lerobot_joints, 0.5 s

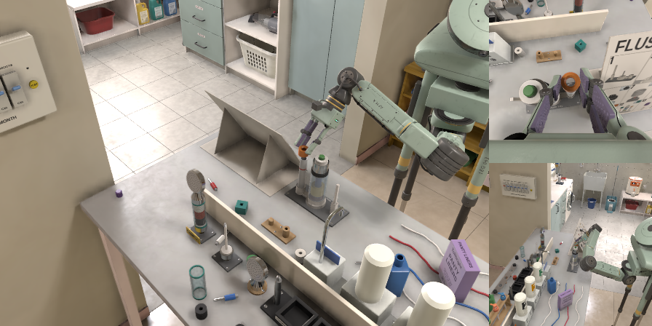R joints -16 111 63 115 99 99 -81, 620 -336 1094, 61 -22 -76, -34 -94 1, 32. Torso joints 619. Base. Camera 1626 188 1944, -61 -47 -64, -60 80 -1
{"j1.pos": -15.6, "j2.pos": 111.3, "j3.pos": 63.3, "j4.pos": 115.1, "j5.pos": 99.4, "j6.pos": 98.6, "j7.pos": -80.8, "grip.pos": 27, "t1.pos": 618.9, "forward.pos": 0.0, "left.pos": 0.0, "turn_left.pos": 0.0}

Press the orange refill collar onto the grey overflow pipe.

{"j1.pos": -15.4, "j2.pos": 110.8, "j3.pos": 64.5, "j4.pos": 116.9, "j5.pos": 99.8, "j6.pos": 98.4, "j7.pos": -82.4, "grip.pos": 16, "t1.pos": 619.0, "forward.pos": 0.0, "left.pos": -0.1, "turn_left.pos": 0.0}
